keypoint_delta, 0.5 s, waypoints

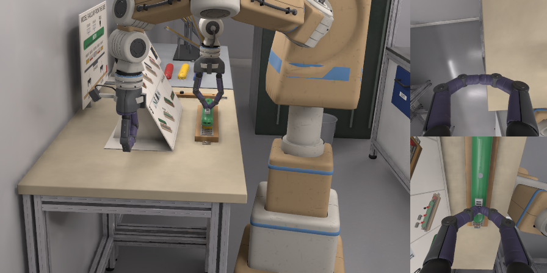R 26 461 1560, 0 100 0, 100 0 -1, 0, tips 0 -6 147, 0 8 147. L -152 442 1106, 0 100 0, 7 0 100, 0, tips 0 7 126, 0 -4 126. Base. Camera 548, 1 34 94, 100 -4 0

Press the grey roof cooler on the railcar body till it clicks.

R501512501496499499505499499t500513493i500481489 L500500500500500506500500494t500507503i500494503 B500500500
